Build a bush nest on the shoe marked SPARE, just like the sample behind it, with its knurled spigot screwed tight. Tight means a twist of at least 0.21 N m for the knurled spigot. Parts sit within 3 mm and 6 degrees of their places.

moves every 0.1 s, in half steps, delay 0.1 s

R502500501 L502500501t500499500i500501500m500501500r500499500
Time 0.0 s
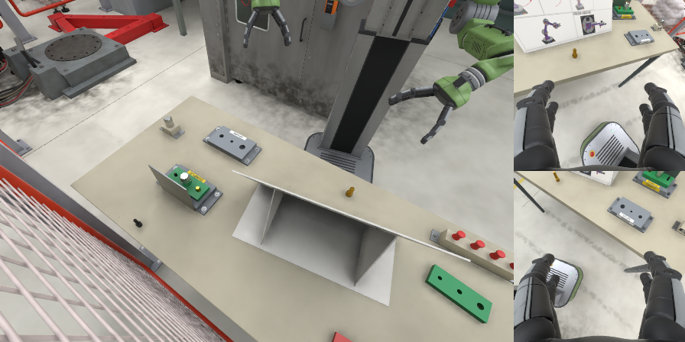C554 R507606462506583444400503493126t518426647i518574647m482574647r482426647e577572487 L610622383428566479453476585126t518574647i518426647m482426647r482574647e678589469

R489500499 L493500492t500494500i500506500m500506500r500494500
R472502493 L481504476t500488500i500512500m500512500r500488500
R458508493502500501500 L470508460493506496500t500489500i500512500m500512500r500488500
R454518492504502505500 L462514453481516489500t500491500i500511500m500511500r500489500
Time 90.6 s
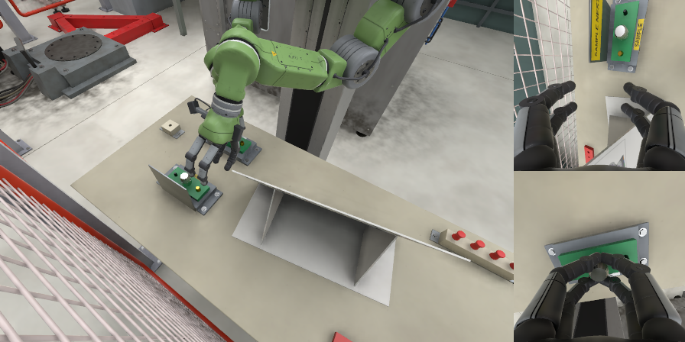C554 R476649394501600500445500584000t519497644i518507645m482504645r482494646e490590470 L471618334471590468549543576070t518543646i518457646m482457646r482543646e555581388

R500498500500610500500
R500498500500612500500
R500498500502612501500
R498498499502610501500
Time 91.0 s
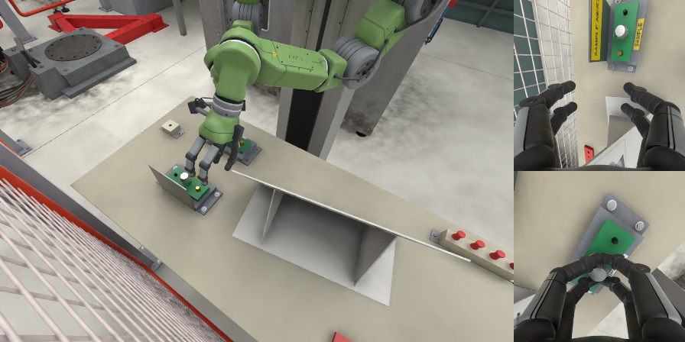C554 R477649394501600500522500598000t519497644i518507645m482504645r482494646e490592470 L471618334471590468549543576070t518543646i518457646m482457646r482543646e555581388

R497498501500610500500
R497498501499610502500
R497498501500610500500
R497498501500610500500
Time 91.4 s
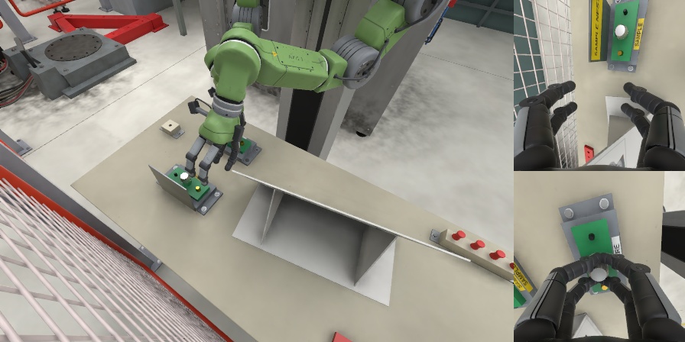C554 R477649394500600500589500545000t519498644i518507646m482504645r482494646e490594470 L471618334471590468549543576070t518543646i518457646m482457646r482543646e555581388

R496498503500608500500
R498498503500594500500
R498498503500580500500
R498498503502574501500
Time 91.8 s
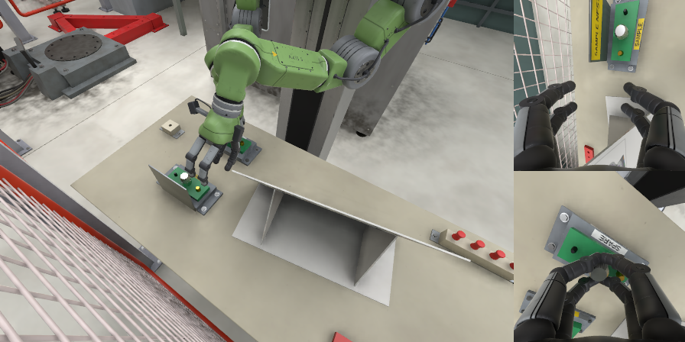C554 R477649394500600499599500485000t519498644i518507645m482504645r482495646e490595470 L471618334471590468549543576070t518543646i518457646m482457646r482543646e555581388

R498498503502572501500
R498498503500572500500
R498498503500572500500
R498498503500574500500
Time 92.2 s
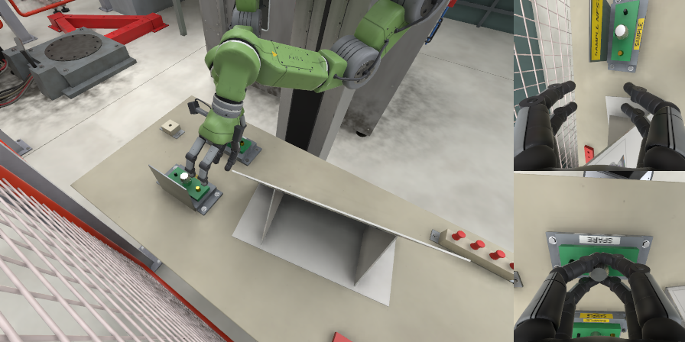C554 R477649394500600500579500439000t520497644i518506645m482505645r482495645e490596469 L471618334471590468549543576070t518543646i518457646m482457646r482543646e555581388

R498498503500570500500
R500498504500556500500
R501500503500488500500
hold
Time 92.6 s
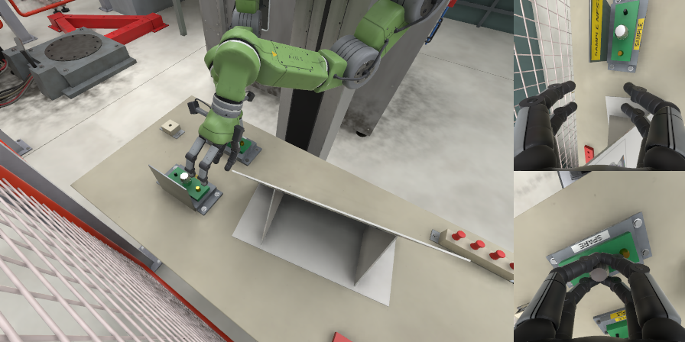C554 R476649394500600500557500418000t520497644i518507646m482505645r482495646e490596469 L471618334471590468549543576070t518543646i518457646m482457646r482543646e555581388

R501500503
Rm500466475
hold
R501500503500504500500
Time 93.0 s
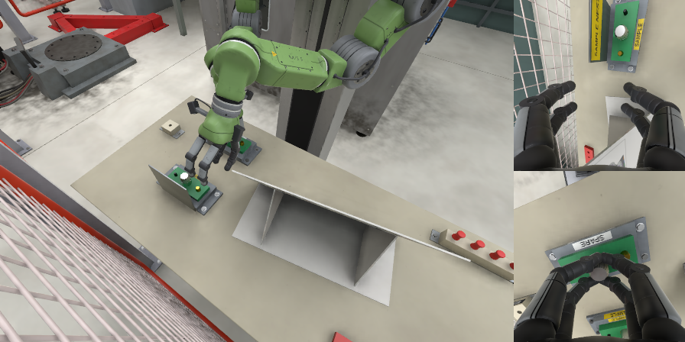C554 R476649394500600500562500421000t519498644i518507646m482504645r482495646e490596469 L471618334471590468549543576070t518543646i518457646m482457646r482543646e555581388

R501500503500514500500
R501500503500522500500
R501500503500518500500
hold
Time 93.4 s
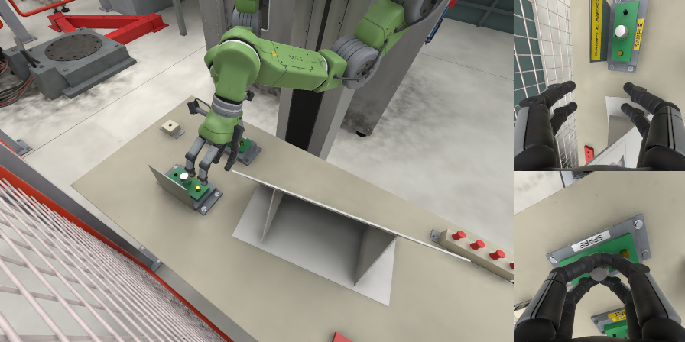C554 R476649394500600500554500416000t519497644i518506646m482505645r482496645e490596469 L471618334471590468549543576070t518543646i518457646m482457646r482543646e555581388

hold
R501500503500492500500t499522486i500465475m500466476r500535475
R501500503500480500500t499511492i500477485m500478486r500522485
R501500503500468500500t499491500i500501497m500503498r500498497
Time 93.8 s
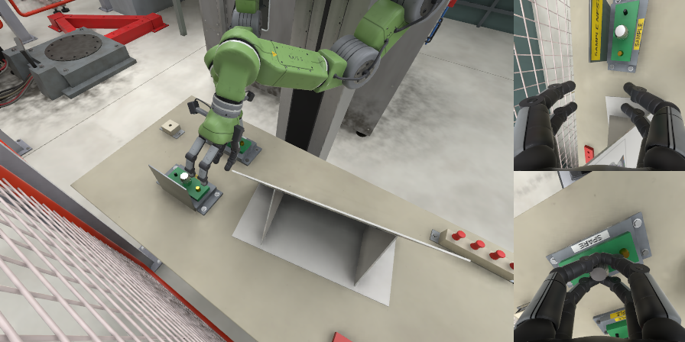C554 R476649394500600500559500419000t519497644i518507646m482505645r482495645e490596469 L471618334471590468549543576070t518543646i518457646m482457646r482543646e555581388

R501500503500462500500t499479503i500517501m500519502r500482501
R501500503500472500500t499479504i500518502m500520503r500481502
Rt500483503i500518502m500521503r500482503
Rt500494501i500508501m500509501r500492501
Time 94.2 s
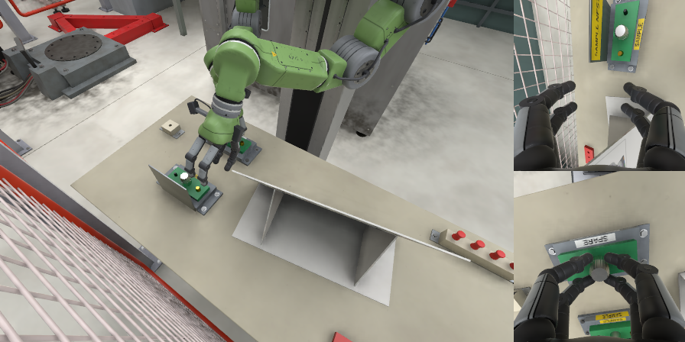C554 R476650394501600500573500432032t518476647i518524647m482523647r482477647e490596469 L471618334471590468549543576070t518543646i518457646m482457646r482543646e555581388

Rt500499500i500502500m500503500r500498500
Ri500499500m500499500
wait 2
R500498500
hold
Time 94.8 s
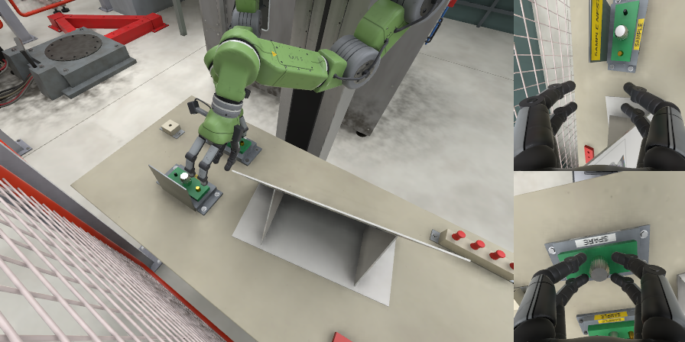C554 R476649394501600500573500432035t518474647i518526647m482525647r482475647e490596469 L471618334471590468549543576070t518543646i518457646m482457646r482543646e555581388

hold
R502500501
hold
R502488501
R502468501
R502454501
R504448500
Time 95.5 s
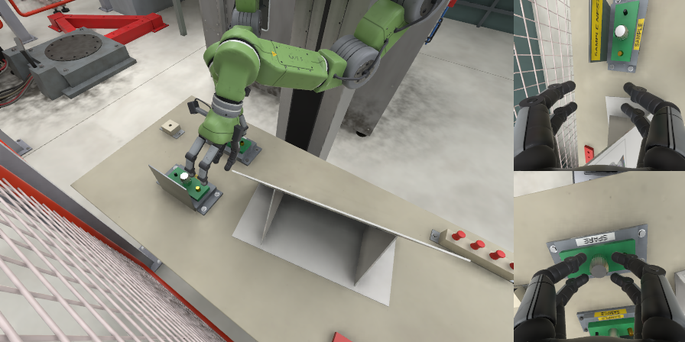C554 R476645394500600500573500431035t518474647i518526647m482525647r482475647e490595468 L471618334471590468549543576070t518543646i518457646m482457646r482543646e555581388

R510454499497496501500
R518462496497488501500
R524472495496480500500
R524480493493474501500
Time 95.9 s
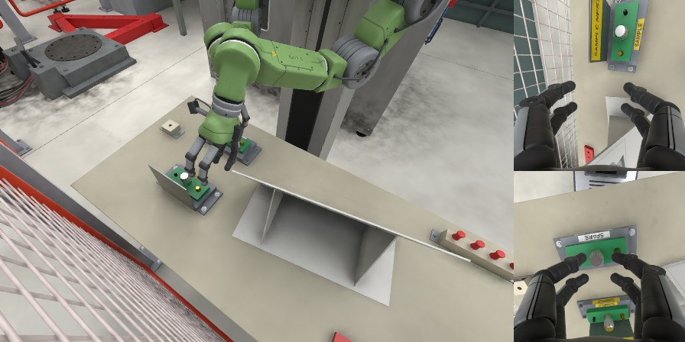C554 R479636393500600498577499436035t518474647i518526647m482525647r482475647e489594468 L471618334471590468549543576070t518543646i518457646m482457646r482543646e555581388

R524488495492470502500
R525492496490468501500
R525494496490466501500
R524496495489464503500
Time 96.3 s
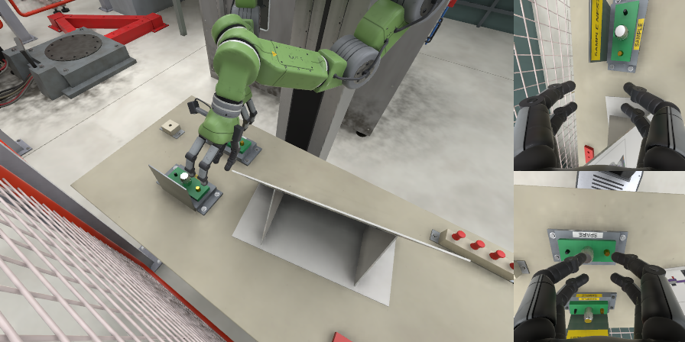C554 R484634391500600492589496454035t518474647i518526647m482525647r482475647e489594470 L471618334471590468549543576070t518543646i518457646m482457646r482543646e555581388

R524498493488460505500
R528500495487458507500
R528500495486454508500
R528500495486452508500
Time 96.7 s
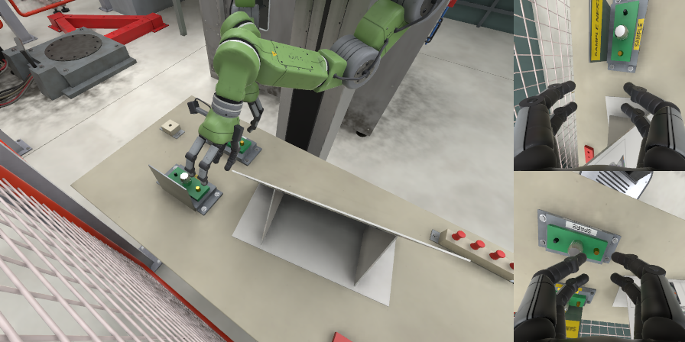C554 R489634390499599484598498482035t518474647i518526647m482525647r482475647e488594474 L471618334471590468549543576070t518543646i518457646m482457646r482543646e555581388

R532502493483448509500
R536504493482440513500
R539504492479436518500
R543506492478434522500
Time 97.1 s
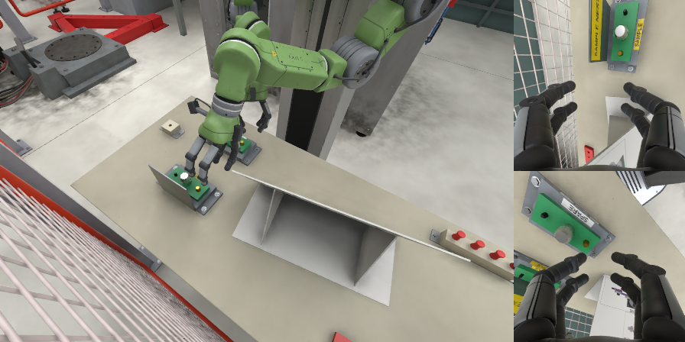C554 R496634387500596472597507522035t518474647i518526647m482525647r482475647e486594479 L471618334471590468549543576070t518543646i518457646m482457646r482543646e555581388

R545504489480436523500
R543504489484444521500
R537504491486456517500
R532506493489468512500
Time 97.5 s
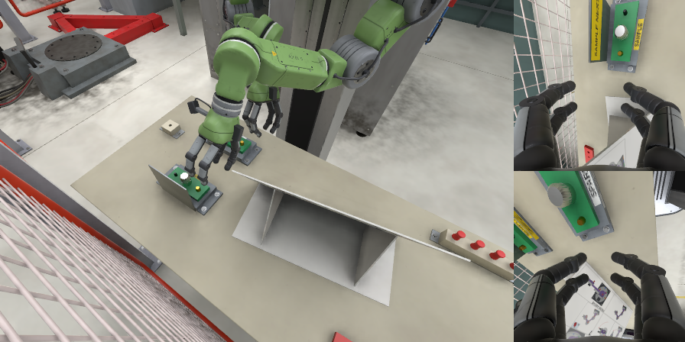C554 R504635385499592460577526558035t518474647i518525647m482525647r482475647e481593481 L471618334471590468549543576070t518543646i518457646m482457646r482543646e555581388

R524504495493480508500
hold
hold
hold
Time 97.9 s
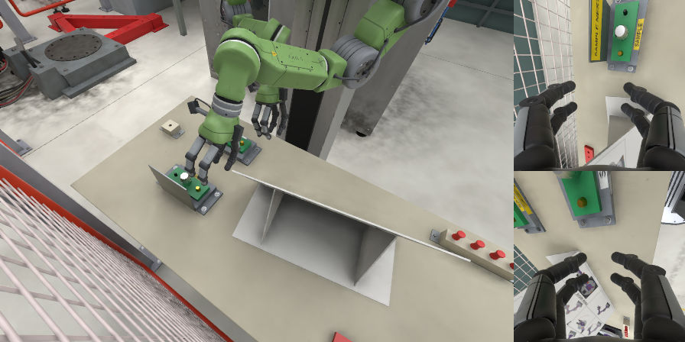C554 R508636384500590456568532566035t518474647i518525647m482525647r482475647e480594481 L471618334471590468549543576070t518543646i518457646m482457646r482543646e555581388

hold
hold
hold
hold
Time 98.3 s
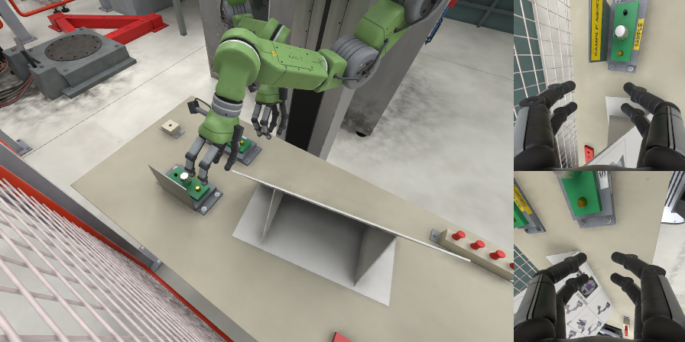C554 R508636384500590456568532566035t518474647i518525647m482525647r482475647e480594481 L471618334471590468549543576070t518543646i518457646m482457646r482543646e555581388

hold
hold
hold
hold
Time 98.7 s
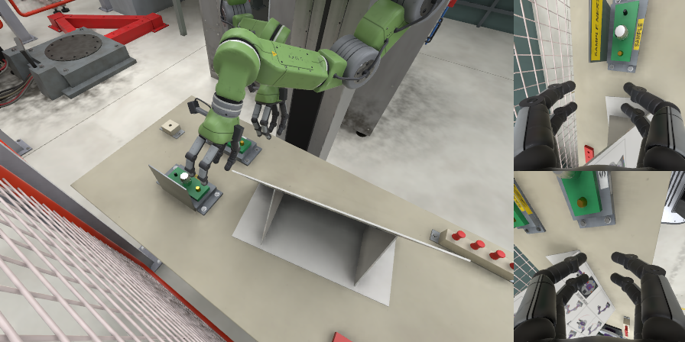C554 R508636384500590456568532566035t518474647i518525647m482525647r482475647e480594481 L471618334471590468549543576070t518543646i518457646m482457646r482543646e555581388

done
